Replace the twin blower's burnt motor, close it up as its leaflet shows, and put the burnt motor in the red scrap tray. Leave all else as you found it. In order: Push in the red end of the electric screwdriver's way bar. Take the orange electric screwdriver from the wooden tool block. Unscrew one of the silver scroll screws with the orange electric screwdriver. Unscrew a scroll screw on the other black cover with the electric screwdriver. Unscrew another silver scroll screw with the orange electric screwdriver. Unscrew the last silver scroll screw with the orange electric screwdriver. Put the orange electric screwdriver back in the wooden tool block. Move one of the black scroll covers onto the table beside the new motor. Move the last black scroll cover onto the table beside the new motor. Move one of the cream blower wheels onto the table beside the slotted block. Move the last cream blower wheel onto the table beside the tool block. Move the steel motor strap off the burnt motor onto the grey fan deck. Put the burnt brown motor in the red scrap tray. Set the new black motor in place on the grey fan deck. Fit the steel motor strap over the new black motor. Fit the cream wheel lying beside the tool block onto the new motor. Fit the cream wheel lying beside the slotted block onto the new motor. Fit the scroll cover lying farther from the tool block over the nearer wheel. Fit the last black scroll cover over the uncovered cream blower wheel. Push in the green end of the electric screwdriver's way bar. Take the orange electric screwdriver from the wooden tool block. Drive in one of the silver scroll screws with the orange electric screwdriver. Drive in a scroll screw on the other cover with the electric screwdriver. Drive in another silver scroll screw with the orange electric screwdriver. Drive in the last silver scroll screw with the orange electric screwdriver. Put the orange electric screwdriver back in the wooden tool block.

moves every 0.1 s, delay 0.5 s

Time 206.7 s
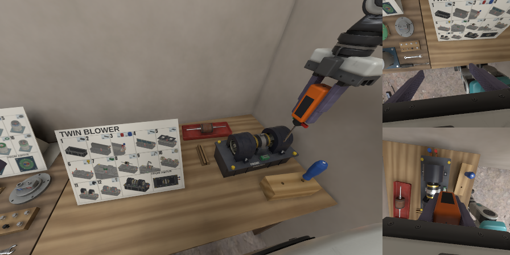C542 R591559333498600500518500402042e627524275 L406545276500600500597500524128e370506216

hold
hold
hold
R500504500
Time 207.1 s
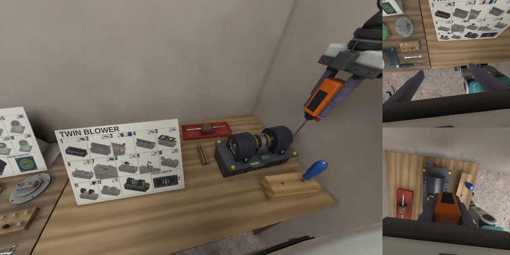C542 R601558337499600500518500402042e628523274 L406545276500600500597500524128e370506216

R500510500
R500519500
R500527500
R499530500
R500529500
